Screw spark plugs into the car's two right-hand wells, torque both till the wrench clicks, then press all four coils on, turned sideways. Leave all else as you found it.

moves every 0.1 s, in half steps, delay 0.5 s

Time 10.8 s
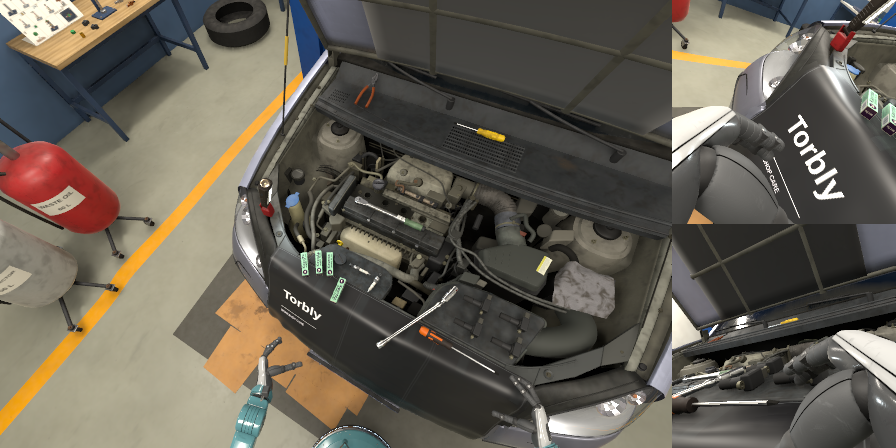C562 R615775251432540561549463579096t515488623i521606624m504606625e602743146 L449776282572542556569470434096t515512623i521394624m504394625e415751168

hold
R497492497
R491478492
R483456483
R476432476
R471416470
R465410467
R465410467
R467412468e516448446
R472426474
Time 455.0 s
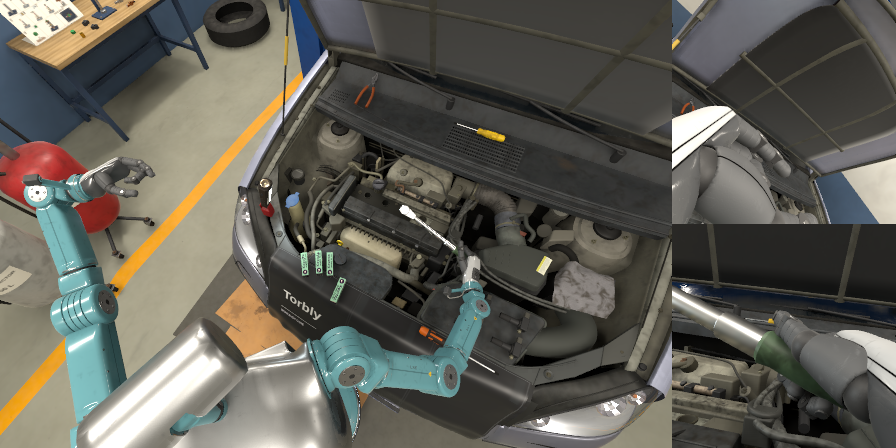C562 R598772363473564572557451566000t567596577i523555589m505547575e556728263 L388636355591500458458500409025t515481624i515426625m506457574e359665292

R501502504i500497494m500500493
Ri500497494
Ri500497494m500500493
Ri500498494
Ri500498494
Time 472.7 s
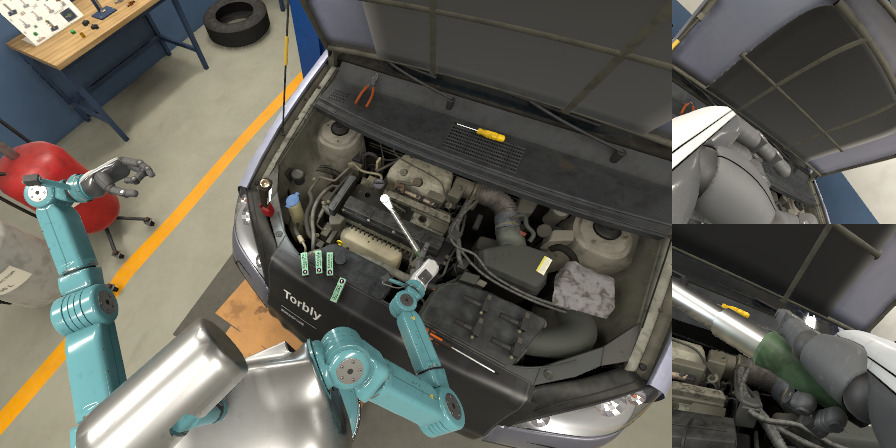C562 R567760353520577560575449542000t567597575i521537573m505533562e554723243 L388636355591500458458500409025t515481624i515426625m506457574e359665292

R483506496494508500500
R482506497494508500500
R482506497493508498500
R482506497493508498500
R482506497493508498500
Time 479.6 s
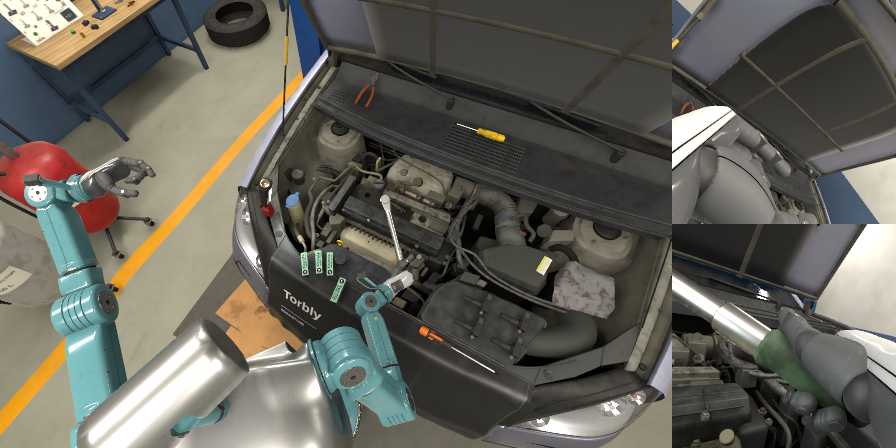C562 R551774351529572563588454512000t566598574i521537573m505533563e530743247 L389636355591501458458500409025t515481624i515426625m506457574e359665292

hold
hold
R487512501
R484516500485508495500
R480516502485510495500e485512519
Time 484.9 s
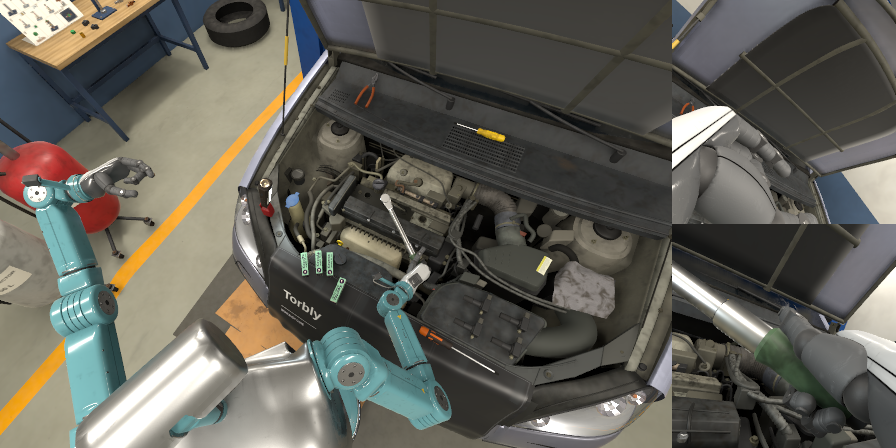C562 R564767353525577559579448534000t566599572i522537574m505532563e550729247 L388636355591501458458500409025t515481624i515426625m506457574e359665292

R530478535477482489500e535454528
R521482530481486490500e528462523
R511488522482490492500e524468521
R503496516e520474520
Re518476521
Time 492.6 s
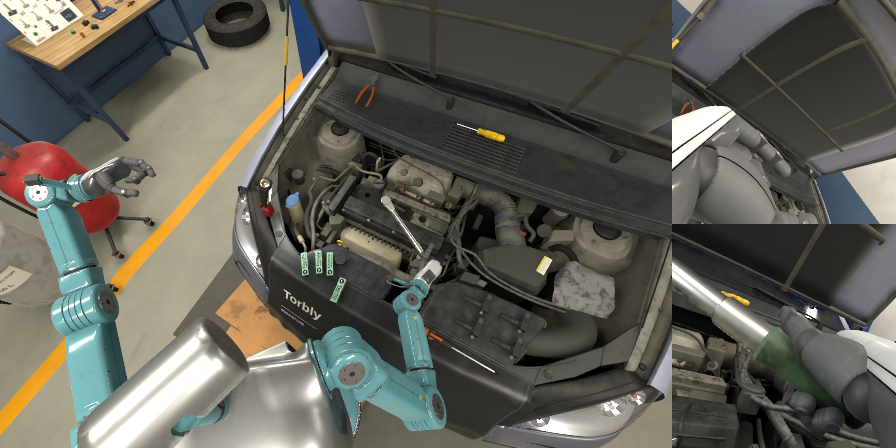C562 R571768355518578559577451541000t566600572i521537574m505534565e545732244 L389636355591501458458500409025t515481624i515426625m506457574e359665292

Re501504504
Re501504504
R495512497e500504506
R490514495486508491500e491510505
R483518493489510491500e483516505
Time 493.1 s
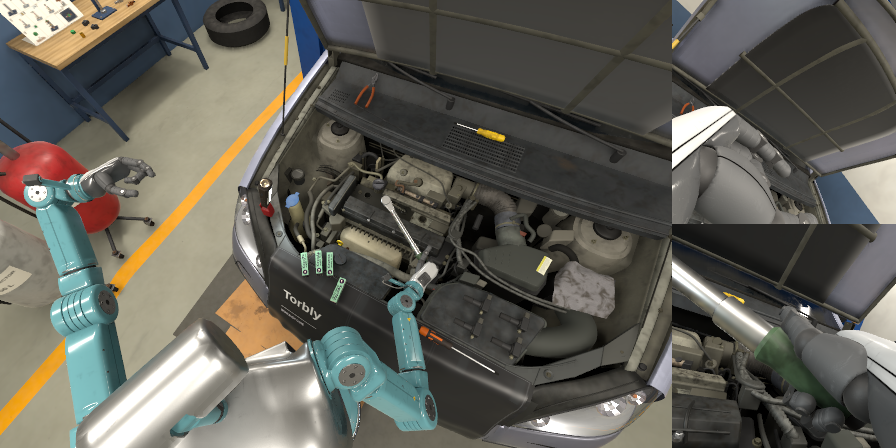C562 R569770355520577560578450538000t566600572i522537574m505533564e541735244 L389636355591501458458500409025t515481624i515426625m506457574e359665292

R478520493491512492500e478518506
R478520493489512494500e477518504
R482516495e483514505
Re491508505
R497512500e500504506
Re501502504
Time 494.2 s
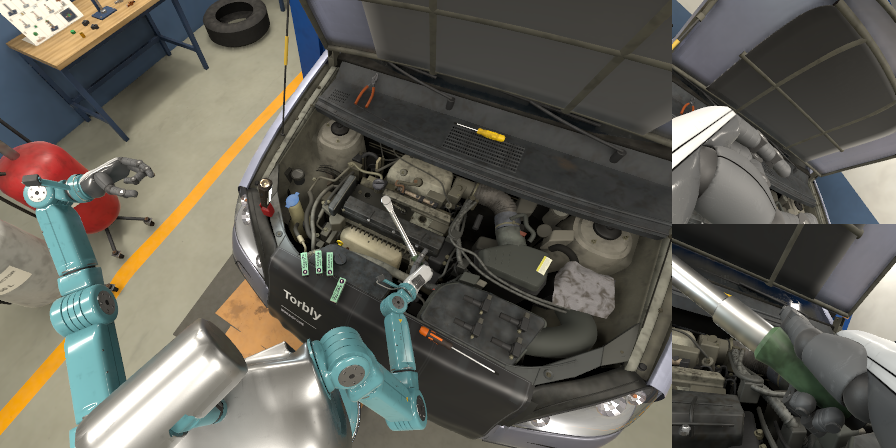C562 R565772353523576561581450532000t565600572i522537574m505533564e536738244 L388636355591501458458500409025t515481624i515426625m506457574e359665292

R491492489477508489500e508500506
R489492488477508489500e507500505
R491496489e504500505
Re501502504
Re500504506
Re500504506
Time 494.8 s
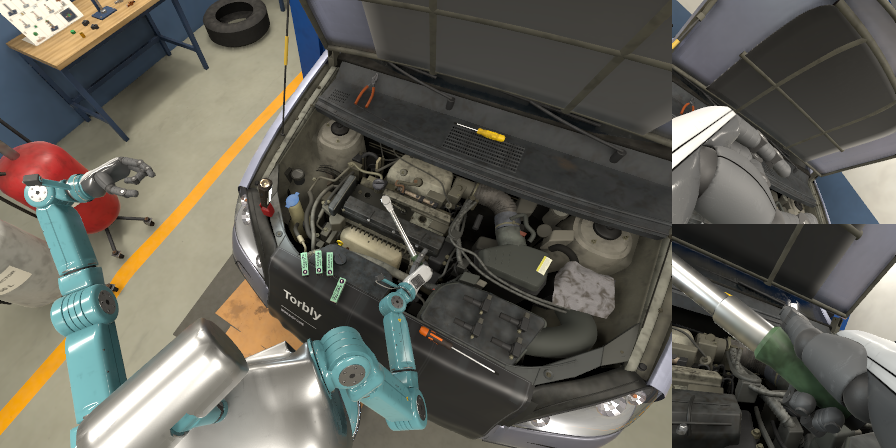C562 R565770353524577559581450532000t565600572i522537574m505533564e536738244 L388636355591501458458500409025t515481624i515426625m506457574e359665292

Re500504506
Re500504506
R493508495484504490500e500506506
R490502495482506489500e500506506
R488496492479508489500e500506506
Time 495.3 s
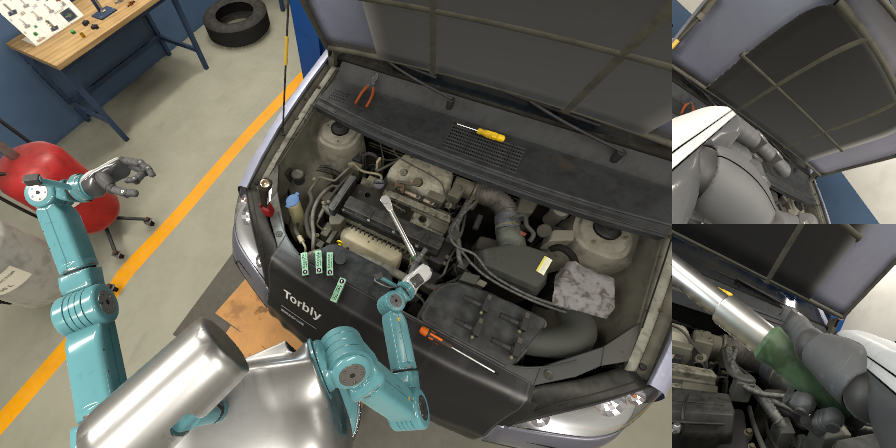C562 R564768351526579556581451532000t565600572i522537574m505533564e537738244 L389636355591501458458500409025t515481624i515426625m506457574e359665292

R486492491479508489500e501506507
R485492489479508489500e499508508
Re498506507
R488500495e500506506
Re499506508
hold
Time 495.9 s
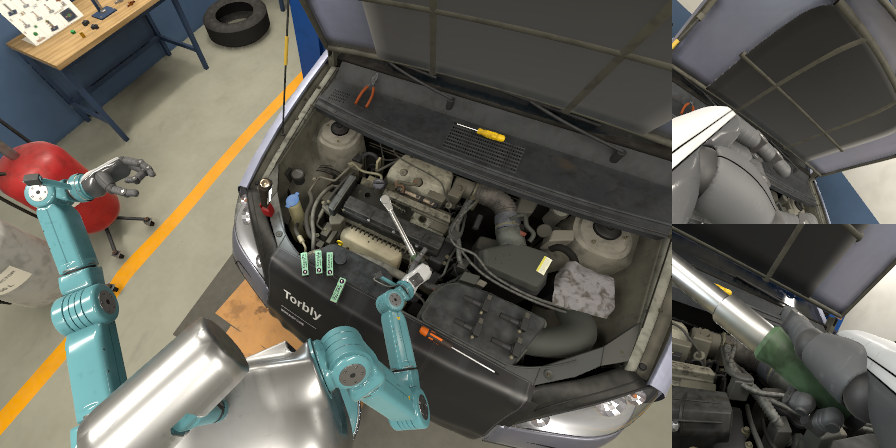C562 R564767351527580553581451533000t565600572i522537574m505533565e537738244 L389636355591501458458500409025t515481624i515426625m506457574e359665292

R488506495
R482510495485508489500
R474512491486512491500
R468516491488514492500
R468516491488514492500
R473512494
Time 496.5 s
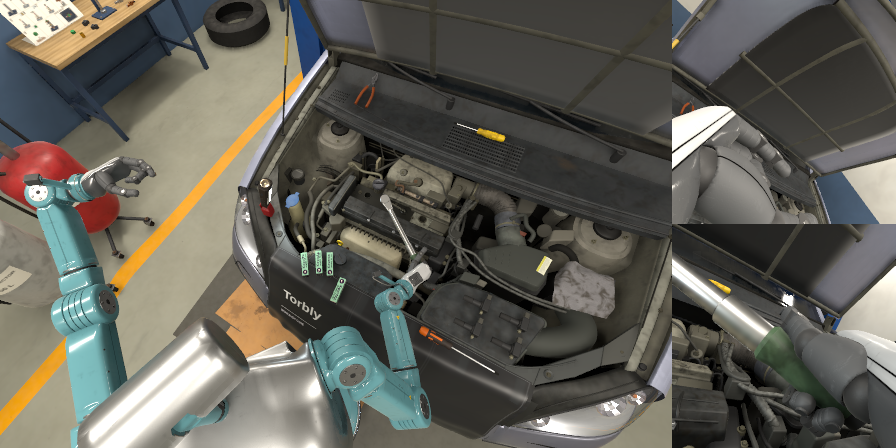C562 R563766350528581551581452533000t565600572i522537574m505533565e538738244 L389636355591501458458500409025t515481624i515426625m506457574e359665292

hold
hold
hold
R476510494488510489500
R469514492489512491500
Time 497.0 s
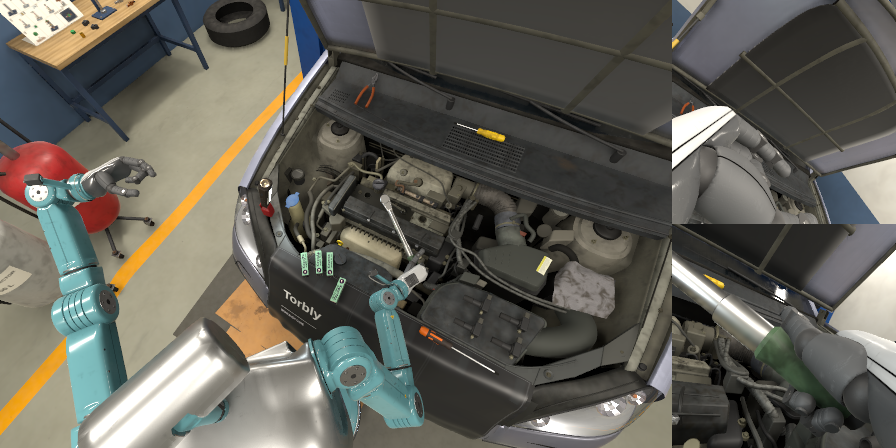C562 R560767349529581550584453528000t565600572i522537574m505533565e534740245 L389636355591501458458500409025t515481624i515426625m506457574e359665292

R475516495488514492500e481518511
R475516495488512492500e489512512
R479512497e492510509
R485510498485506492500e492510507
Re494510508
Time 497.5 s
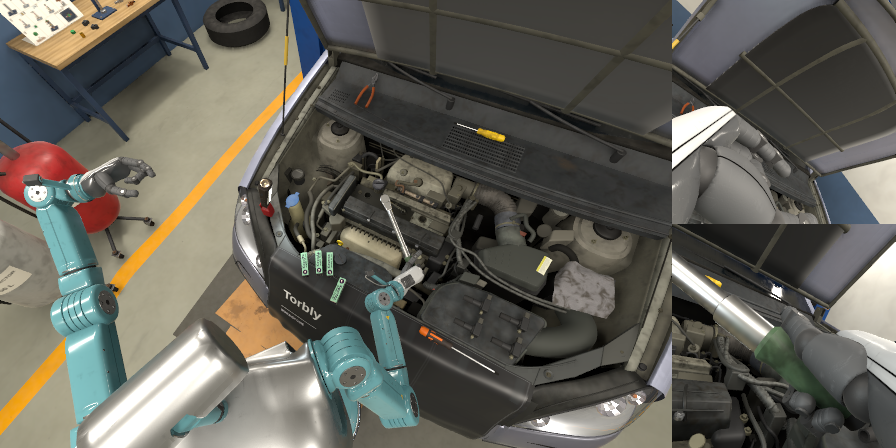C562 R558768349530581551585453524000t565600572i522537574m505533565e532741245 L388636355591501458458500409025t515481624i515426625m506457574e359665292

hold
R490506498
hold
R494508500
R489512499485506495500e499506508
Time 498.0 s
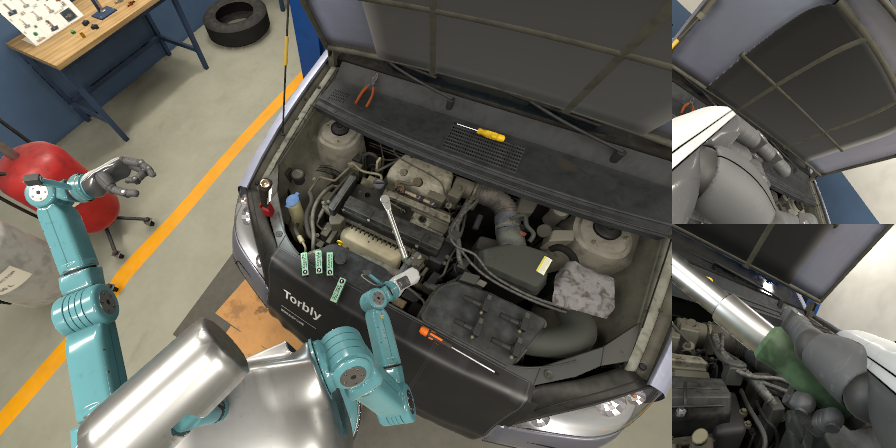C562 R556769348531580551586454520000t565600572i522537574m505533565e530743246 L389636355591501458458500409025t515481624i515426625m506457574e359665292

R480516499486510496500e498508513
R477520498486510496500e496510517
R477520498486510496500e493512517
R482516500e493510514
R486512499e495508512
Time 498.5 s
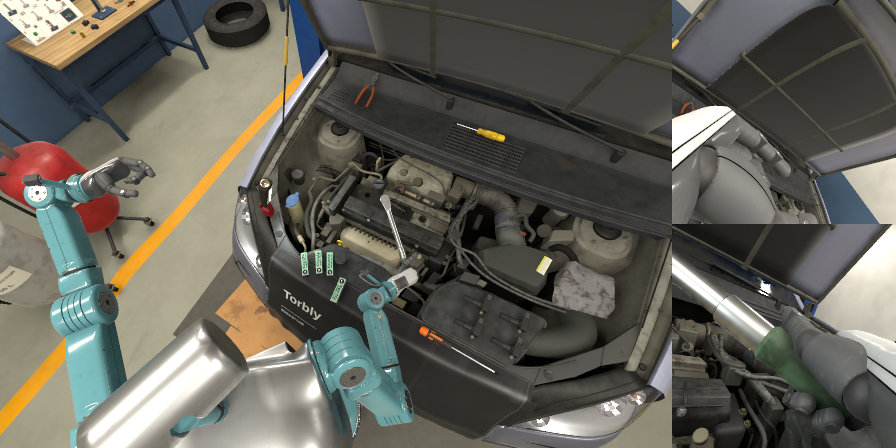C562 R554769348533580551586453519000t565600572i522536574m505533564e528743246 L389636355591501458458500409025t515481624i515426625m506457574e359665292

Re494506511
hold
R496508501483506493500
R496510501
R487512501485506495500e498508513
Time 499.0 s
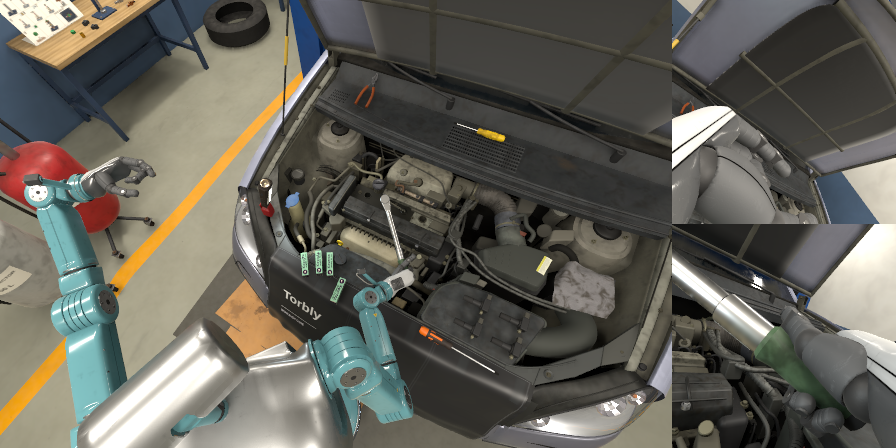C562 R552771348533580551588455514000t565600572i522536574m505533565e528744248 L389636355591501458458500409025t515481624i515426625m506457574e359665292

R480516502485510495500e497510518
R476516503485512498500e494512524
R474516504485512498500e493512525
R479514503e492512521
Re492508515
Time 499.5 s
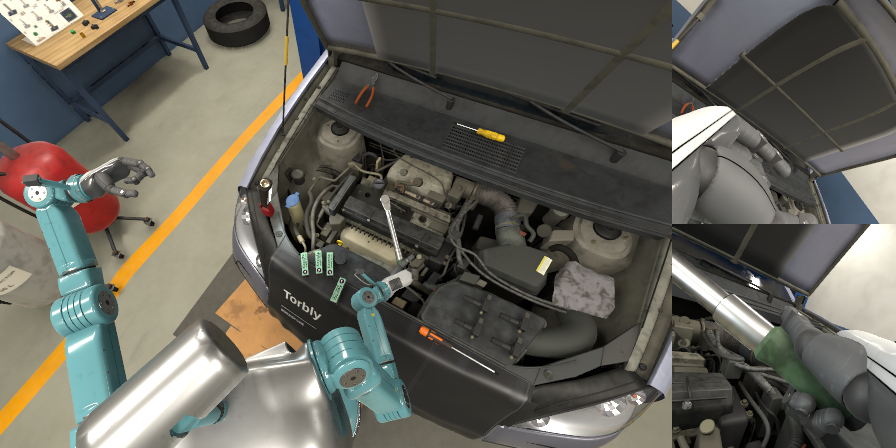C562 R550771348534579551588454512000t565600572i522536574m505533564e527744249 L388636355591501458458500409025t515481624i515426625m506457574e359665292

R494508502
hold
R497508503
R503504503482498495500
R511500504483494493500
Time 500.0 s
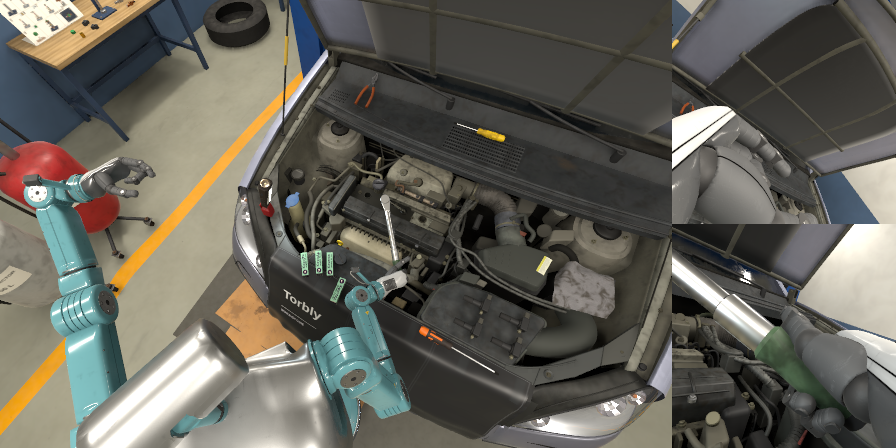C562 R547773348535579551590456506000t565600572i522536574m505533564e527745251 L388636355591501458458500409025t515481624i515426625m506457574e359665292

R524494506485488492500
R535488507485484492500i500500492
R543484507484480490500e561466484
R545482509481478490500i500500492e566460487
R545480511479478492500e564458492
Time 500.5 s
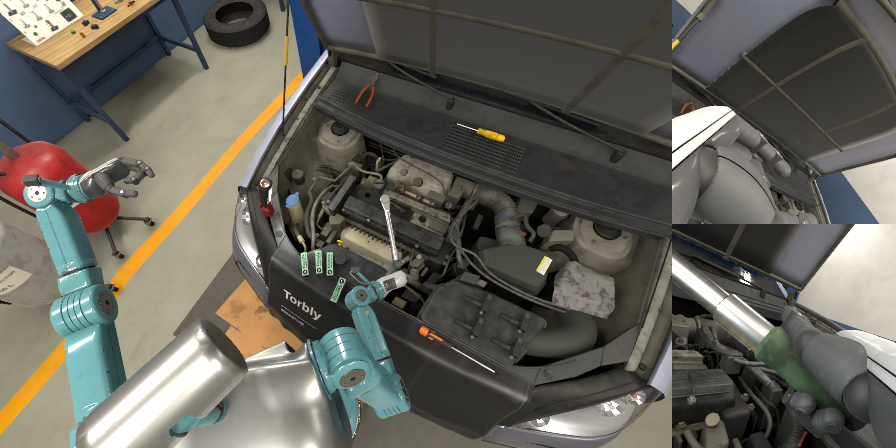C562 R547773348535578551589455507000t565600572i522536574m505533564e527745251 L388636355591501458458500409025t515481624i515426625m506457574e359665292

R543478513479480492500e563456496
R542478514479482492500e561454500
R537480515479482492500e556456504
R527484513481486493500e546464507
R518490511485490495500e535472507
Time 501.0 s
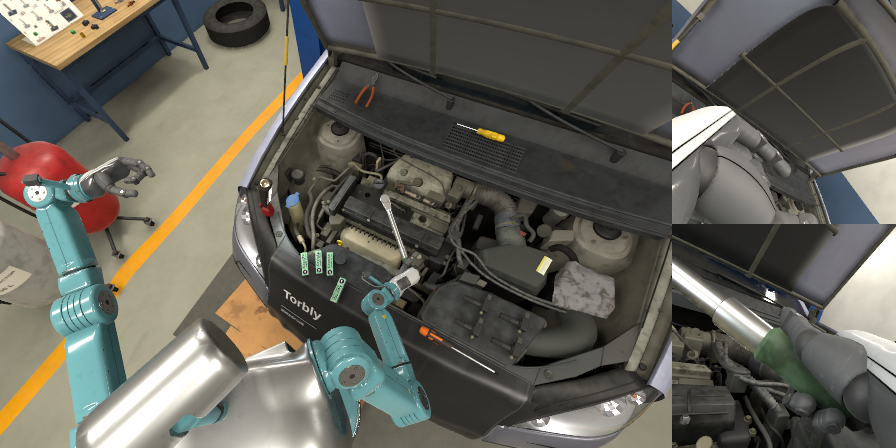C562 R557768350531578555584451523000t565599573i522536574m506532563e538738247 L388636355591501458458500409025t515481624i515426625m506457574e359665292

R508496506e522482507
Re515488508
Re512490508
R498502504e512494508
Re512492508
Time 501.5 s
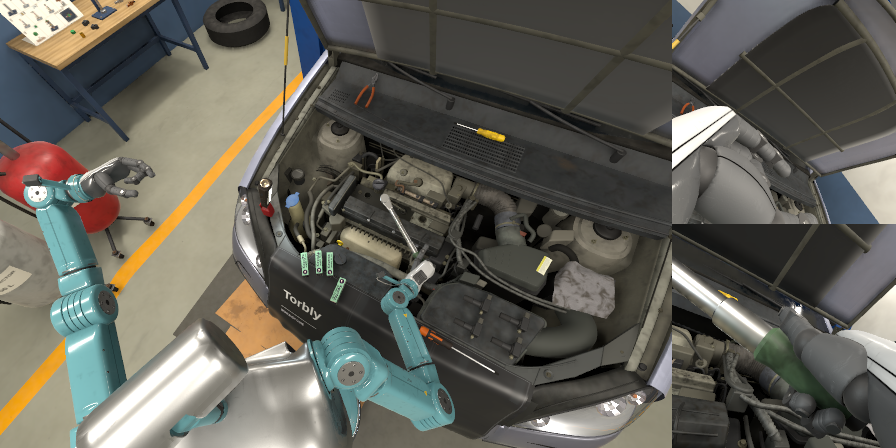C562 R566763352526580554577449538000t566599573i522536574m505532563e550729246 L388636355591501458458500409025t515481624i515426625m506457574e359665292

Re512492508
Re512492508
Re514492509
R497504505e513494512 B500500499
R494504508e515494511 B500500497
R492504509486498496500e515494514 B500501496
R494502511e512496511 B500501496
R492502512e511498512 B501501495
R491504514489498496500e512498516 B501501494
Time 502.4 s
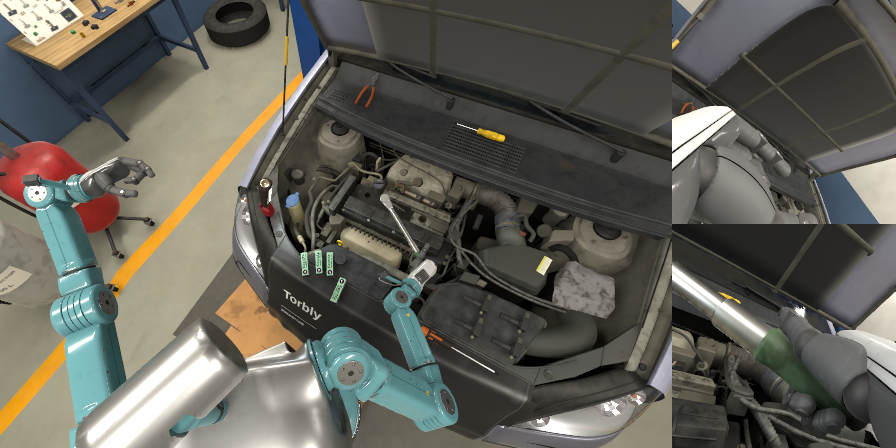C562 R567763353525580554577449539000t566599573i522536574m505532563e551727246 L388636355591501458458500409025t515481624i515426625m506457574e359665292

R489504518e516496518 B500501493
R487504519487496498500e513498518 B500501492
R486502517e513498518 B501501491
R485504519489496496500e513498521 B501501491
R484504522489496496500e514498525 B501502490
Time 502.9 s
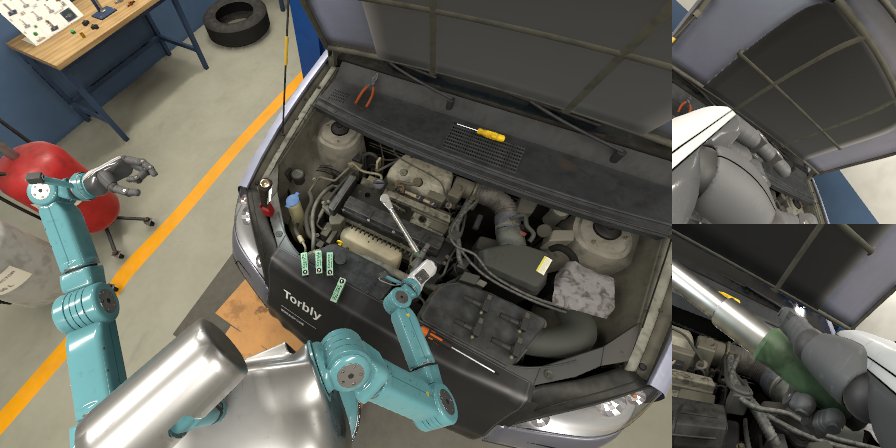C562 R567763352526580554577449539000t566599573i522536574m505532563e551728246 L390636356590501457457500410025t515481624i515426625m506457574e359665293

R484504524487496498500e513500524 B500502489
R481502524486496496500e513500524 B500502488
R480502526488494495500e512498526 B501502487
R480504528489494496500e512500526 B501502486
R478504530489494496500e514500528 B501502485
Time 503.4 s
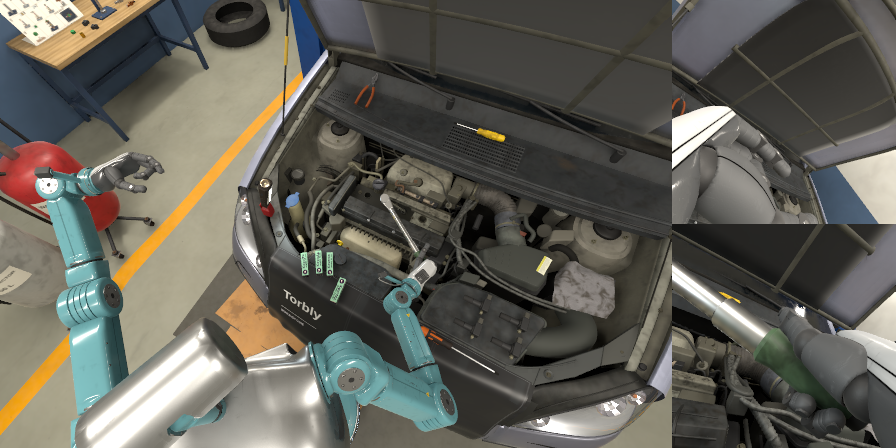C562 R567763353525580554577449539000t566599573i522536574m505532563e551728246 L393636358589500454454500411025t515481624i515426625m506457574e360665296

R478504530487494498500e512500529 B501502484
R477502531486494496500e512500529 B501503484
R475504532489494496500e514500531 B501503483
R475504532489494496500e512502529 B501503482
R474504534489492496500e509502532 B501503482
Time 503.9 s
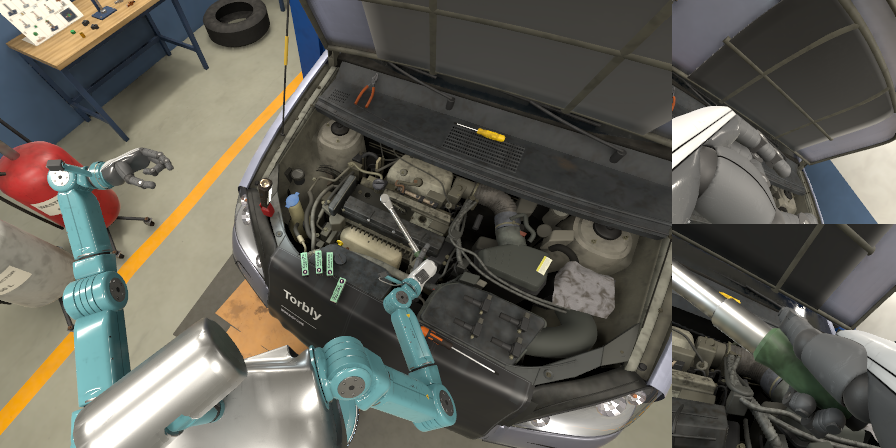C562 R567763352525580554577449539000t566599573i522536574m505532563e551730245 L398636361586500450450500414025t515481624i515426625m506457574e362665300

R472502535489492496500e509500532 B501503482
R472502535486492496500e509502535 B502503481
R471502536486492496500e509502535 B502503480
R469504538489492496500e508502533 B501503479
R470504539489492496500e508502536 B501503478
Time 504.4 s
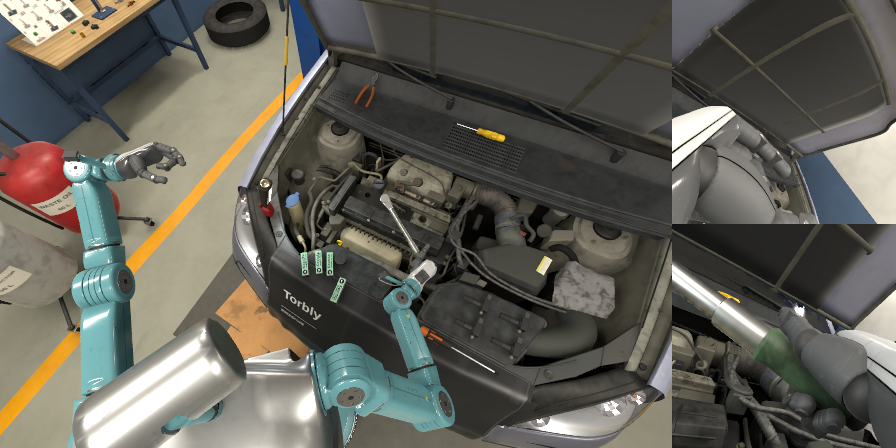C562 R567763352526580554577449539000t566599573i522536574m505532563e551731245 L405636364583501444444500417025t515481624i515426625m506457574e365665305

R470504539489492496500e508502536 B501503478
R469502540489492496500e506504534 B501503478
R469502540489490496500e506502534 B502503478
R469504540489490496500e505502536 B502504477
R467504542489492496500e503502537 B502504477
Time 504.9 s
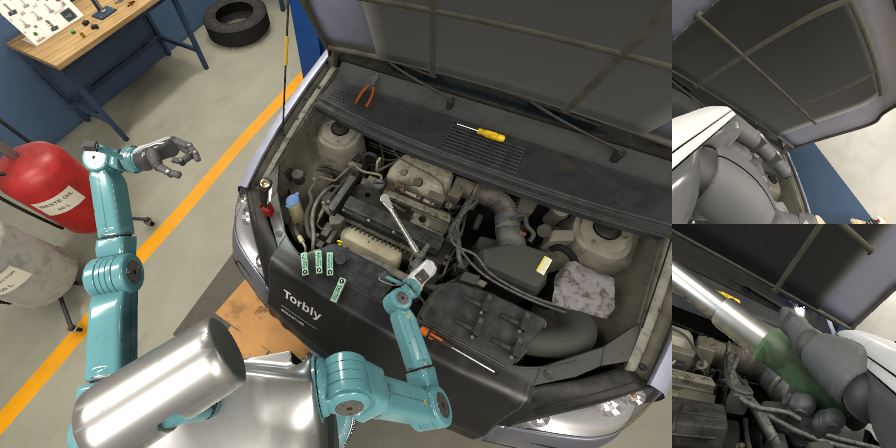C562 R567763352526580554577449539000t566599573i522536574m505532563e549733244 L413636367578500438438500422025t515481624i515426625m506457574e368665311

R465502542487492498500e503504537 B501504476
R466502543487490498500e502504536 B501503476
R467502542489490496500e502504536 B501503476
R467504542489492496500e499504535 B502504476
R466504543489492496500e499502535 B502504475
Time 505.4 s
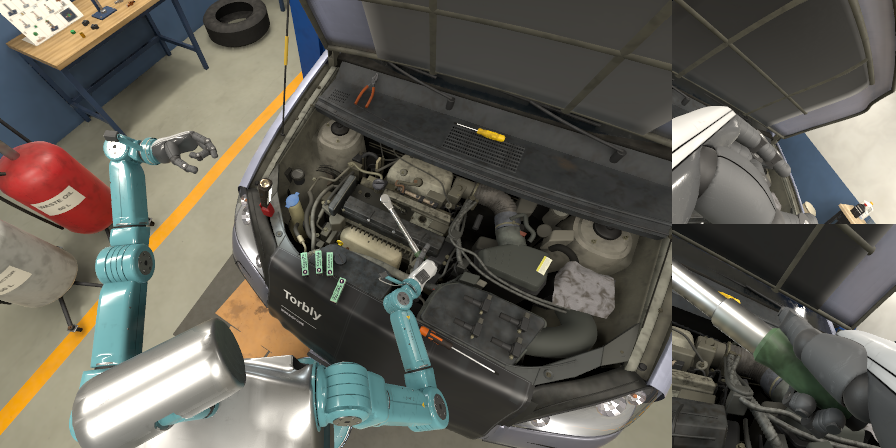C562 R567763352525580554577449539000t566599573i522536574m505532563e548735244 L422636369573501431431500427025t515481624i515426625m506457574e373665318

R464502544489490496500e499502535 B502504475
R466502543489490496500e499502535 B501504475
R466502543489490496500e498504534 B501504475
R466502543489490496500e498502534 B502504475
R466502543489490496500e498502534 B502504475
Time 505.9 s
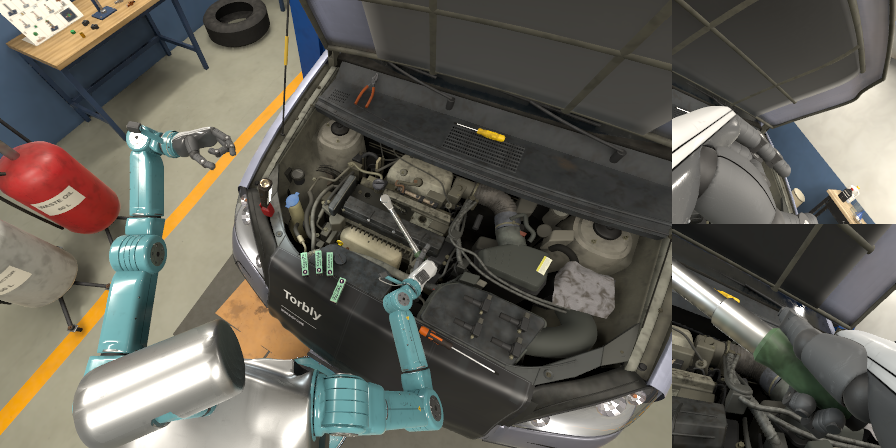C562 R567763352526580554577450539000t566599573i522536574m505532563e545737244 L432636371566501425425500434025t515481624i515426625m506457574e379665325

R467502545489490496500e496502535 B502504475
R466502543489490496500e495502534 B501504475
R466502543489492496500e495500534 B501503475
R466502543489492496500e495500534 B502503475
R467502542489490496500e496500532 B502504475
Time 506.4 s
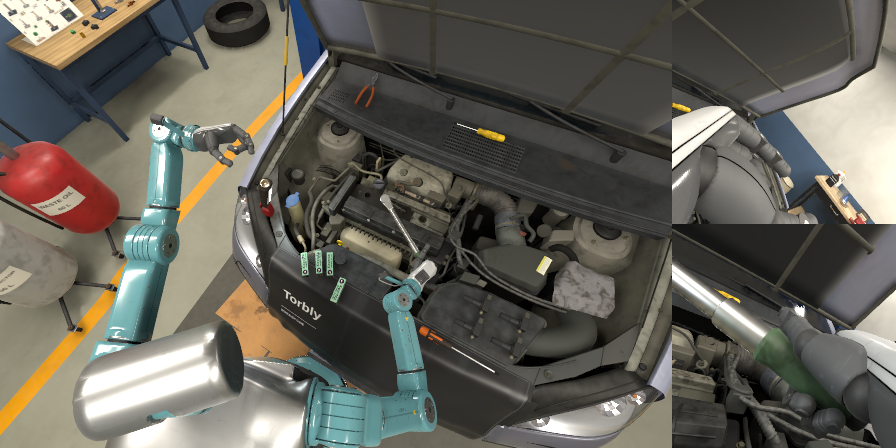C562 R567763352525580554577450539000t566599573i522536574m505532563e541739243 L443636372558501419419500442025t515481624i515426625m506457574e385665331

R467502542489490496500e497500530 B502504476
R469502540489492496500e495500531 B501504476
R469502540489492496500e495498531 B501504476
R469502540489492496500e495498531 B502504476
R469502540489490496500e495498528 B502503477
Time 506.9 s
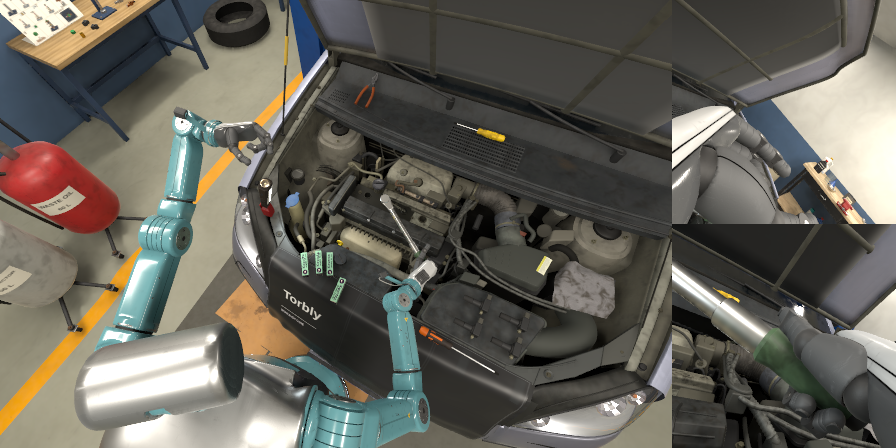C562 R567763352525581553577450539000t566599573i522536574m505532563e538740243 L454636372550501414414500450025t515481624i515426625m506457574e392665337

R470502539489490496500e495498528 B501503477
R470502539489492496500e495496528 B501503477
R471502536489494496500e495494528 B501504478
R472502535489492496500e495496525 B502504479
R473502537489492496500e495496525 B502503479
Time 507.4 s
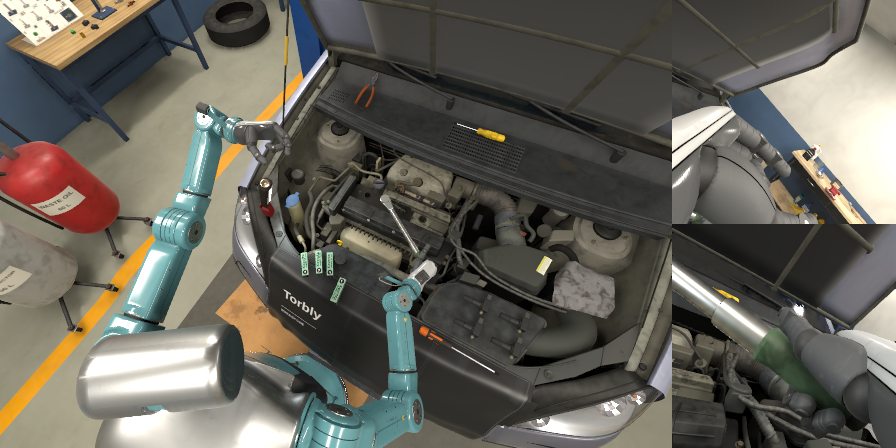C562 R567763352526581553577450539000t566599573i522536574m505532563e534741243 L464636371542501409409500458025t515481624i515426625m506457574e400665341

R473502537490492495500e495496525 B501503479
R474502534490492495500e497494524 B501503480
R475502532489494496500e497492524 B501503481
R475502532489494496500e496494522 B501503481
R477502531489494496500e494494524 B501503481
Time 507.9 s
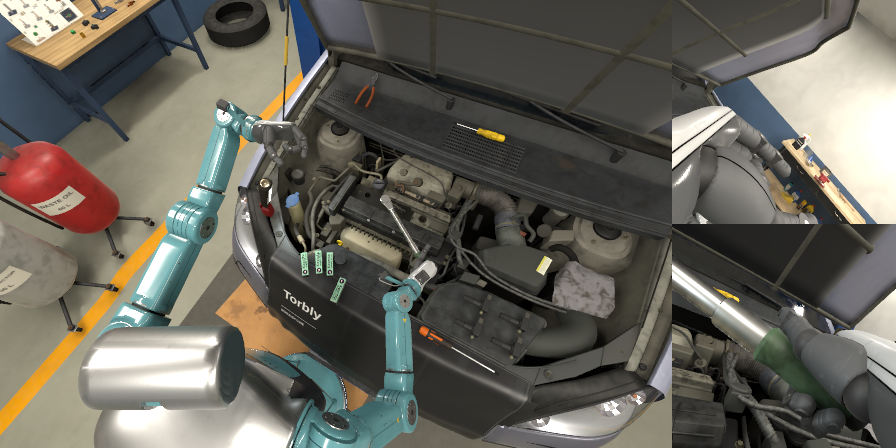C562 R567763352526581553577450539000t566599573i522536574m505532563e530741243 L473636369535500406406500465025t515481624i515426625m506457574e407665345

R477502531489494496500e494494521 B501502482
R478502530489494496500e496494520 B501502484
R480502526489494496500e497494518 B501503484
R480502526489494496500e496494517 B501503485
R480502526490494495500e498494515 B501502485
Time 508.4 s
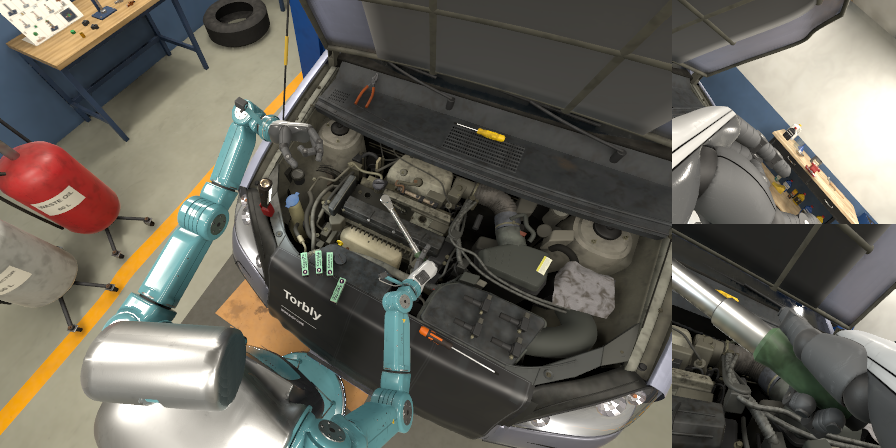C562 R567763351526581553577450539000t566599573i522536574m505532563e527740243 L482636367527500404404500473025t515481624i515426625m506457574e413665348

R481502524e496494517 B501502486
R484502522489496496500e498494515 B501502487
R484502522489496496500e499492514 B501502488
R486502520489496496500e499492514 B501502489
R486502517489496496500e498494513 B501501490
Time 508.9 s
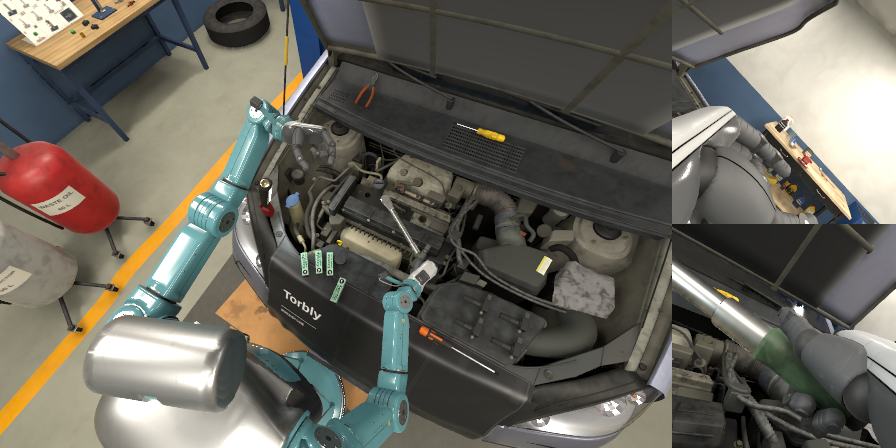C562 R567763351526581553577450539000t566599573i522536574m505532563e525740244 L488636365521500402402500479025t515481624i515426625m506457574e419665350

R488502516e496494511 B500501490
R490502516489498496500e499494511 B500501491
R491502514490498495500e499494508 B501501492
R492502512490498495500e499494508 B501501493
R494502511489498496500e500494506 B500501494
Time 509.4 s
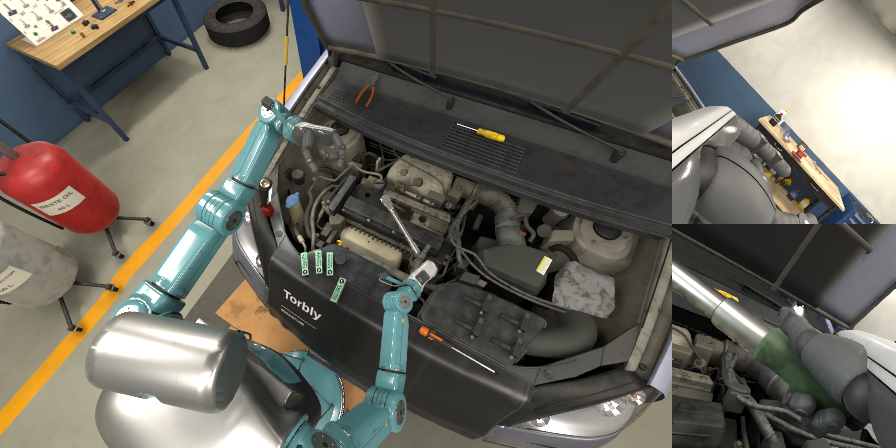C562 R568763351526581553577450539000t566599573i522536574m505532563e523739244 L493636363517501401401500483025t515481624i515426625m506457574e424665351

R494502508i500501491e500494506 B500501495
R495502507489500496500e500494506 B500501496
R497502505e501494504 B500501497
R497504505e501496502
Re503498500 B500500499
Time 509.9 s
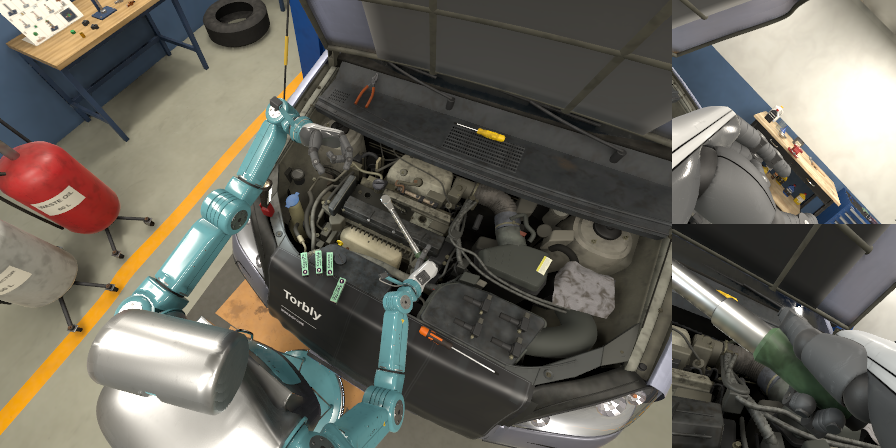C562 R568763351526580553577449539000t566599573i522535574m505532563e522738244 L497636361514500401401500486025t515481624i515426625m506457574e427665352

R497502503489500496500
hold
hold
R500500500490502501500
R500498500 L500504500
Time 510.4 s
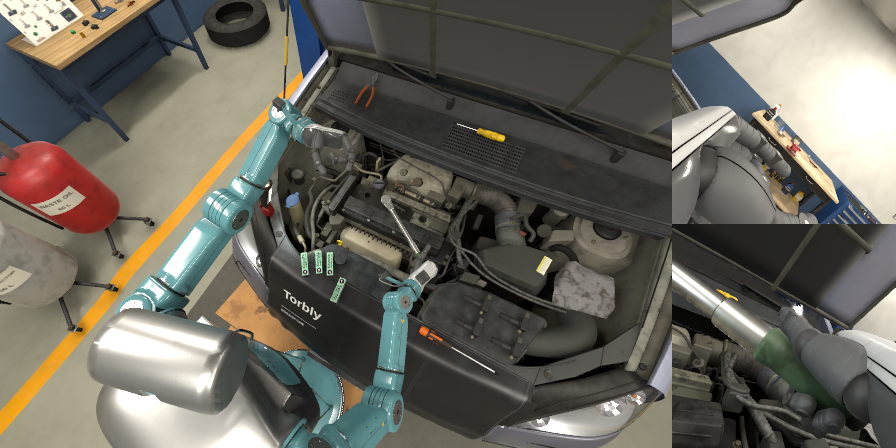C562 R568763351526581553577450539000t566599573i521536574m505532563e521738244 L497636361513500401401500487025t515481624i515426625m506457574e428665352

Re504510499 L501512502
R500498500e506518498 L501520502e508528501
Re511530498 L500526503e511544501
Re517536498 L501534502e511556504
Re517532498 L500534500e511556504
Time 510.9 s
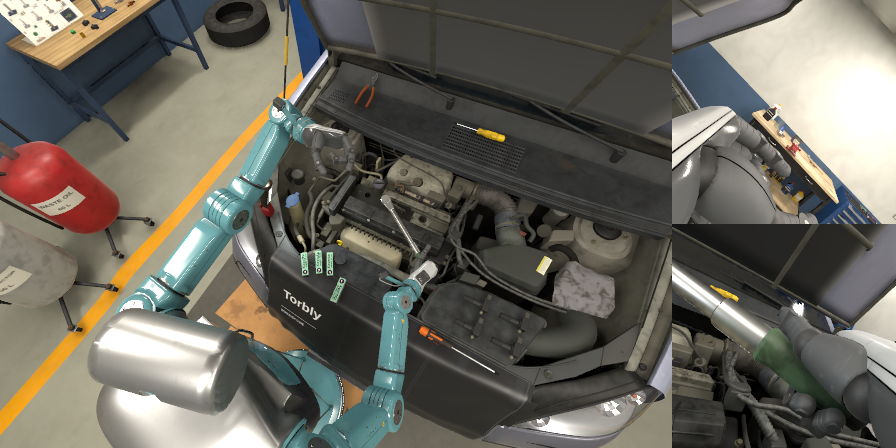C562 R567763351525581553578451539000t566599573i521536574m505532563e521738244 L497636361512501401401500488025t515481624i515426625m506457574e428665352

Re513524499 Le508534503
Re513526499 Le504514505
Re508514501 Le501498502
Re520542498 L501518502e508530506
Re518538500 L501522502e508536506
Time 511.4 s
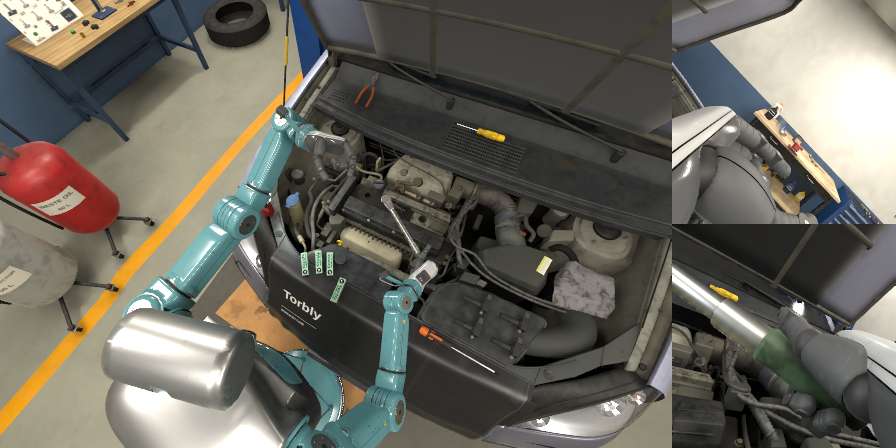C562 R568762351525581553578451539000t566598573i521535573m505532563e523743244 L498643361513500401401500487025t515481624i515426625m506457574e430674353

Re513526499 Le505518503
Re513526499 Le504506505
Re513528499 Le504504505
Re513528499 Le504504505
Re513528499 Le504504505
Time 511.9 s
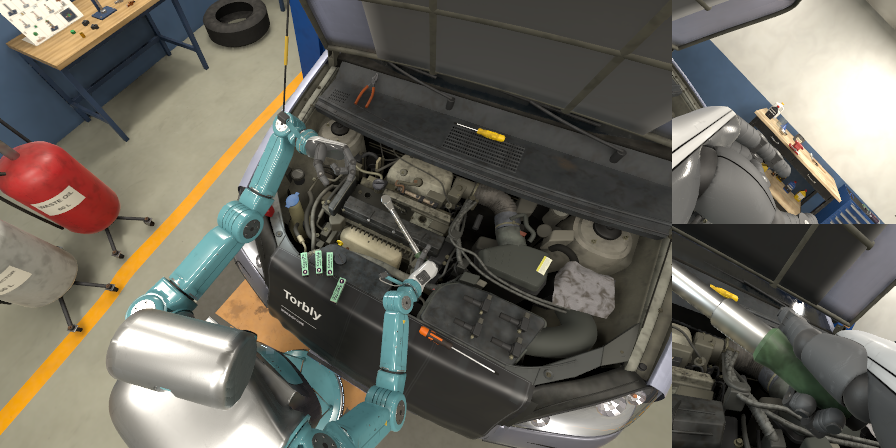C562 R568762351525581553578451539000t566598573i521535573m505532563e524745244 L498647361513500401401500487025t515481624i515426625m506457574e431680353

Re513528499 Le504504505
Re513528499 Le504504505
Re513528499 Le504504505
Re513528499 Le504504505
Re513528499 Le504504505
Re513528499 Le504504505
Re513528499 Le504506505
Re513528499 Le504504505
Re513528499 Le504504505
Re513528499 Le504504505
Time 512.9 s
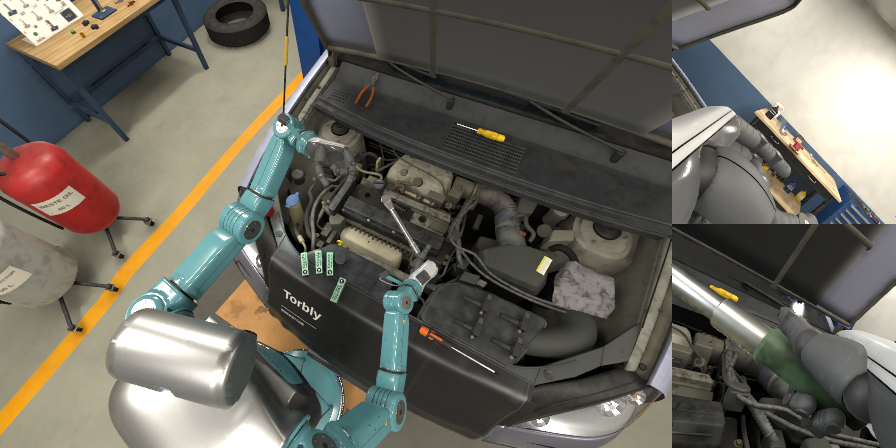C562 R568762351525581553578451539000t566598573i521535573m505532563e524745244 L498648361513500401401500487025t515481624i515426625m506457574e431682353

Re513528499 Le504504505
R500500500490502501500 L500500500500500500500
hold
Lt501499500i500498500
Lt519493500i501491501m500500509
Lt543470491i501465495m498483538
Lt550449475i508444481m497435549
Lt531436459i508447474m498402523
Lt495440457i509471482m500410488
Lt485463472i505490491
Lt494488490i503496496m501489492
